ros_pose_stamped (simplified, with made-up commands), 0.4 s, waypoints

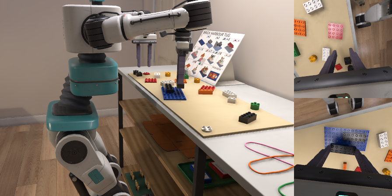R 413 -79 943, -1 0 -100, 35 94 -1, 88. L 350 275 947, 0 -1 -100, -100 6 0, 46. Base. Camera -69 -1141 1204, 28 91 -29, 96 -29 1
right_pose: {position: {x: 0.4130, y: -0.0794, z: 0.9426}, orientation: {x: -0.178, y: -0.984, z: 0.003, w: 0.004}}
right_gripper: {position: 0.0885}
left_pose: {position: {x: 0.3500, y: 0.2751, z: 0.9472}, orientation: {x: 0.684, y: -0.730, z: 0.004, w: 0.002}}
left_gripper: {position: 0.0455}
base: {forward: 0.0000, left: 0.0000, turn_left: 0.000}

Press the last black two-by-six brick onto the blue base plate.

right_pose: {position: {x: 0.4146, y: -0.0354, z: 0.9366}, orientation: {x: -0.143, y: -0.990, z: 0.002, w: 0.001}}
right_gripper: {position: 0.0777}
left_pose: {position: {x: 0.3419, y: 0.3457, z: 0.9334}, orientation: {x: 0.701, y: -0.713, z: 0.001, w: -0.001}}
